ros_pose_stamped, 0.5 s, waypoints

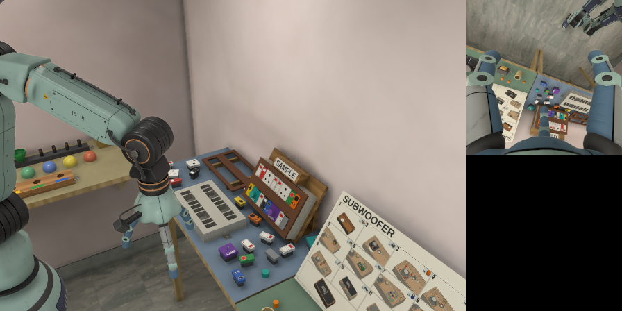R 324 -257 1129, 0 0 -100, 0 100 0, 142, tips 0 -82 147, 71 41 147, -71 41 147. Base. Camera 226 -923 1735, 32 80 -51, 93 -38 -2
pose: {position: {x: 0.3238, y: -0.2573, z: 1.1291}, orientation: {x: 0.000, y: 1.000, z: 0.000, w: 0.001}}
gripper: {position: 0.1421}
thumb: {thumb_x: 0.0000, thumb_y: -0.0818, thumb_z: 0.1467}
index: {index_x: 0.0707, index_y: 0.0407, index_z: 0.1467}
middle: {middle_x: -0.0707, middle_y: 0.0408, middle_z: 0.1468}
base: {forward: 0.0000, left: 0.0000, turn_left: 0.000}

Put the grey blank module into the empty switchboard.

pose: {position: {x: 0.3245, y: -0.2567, z: 1.1290}, orientation: {x: 0.000, y: 1.000, z: 0.000, w: 0.000}}
base: {forward: 0.1234, left: 0.0504, turn_left: -0.002}
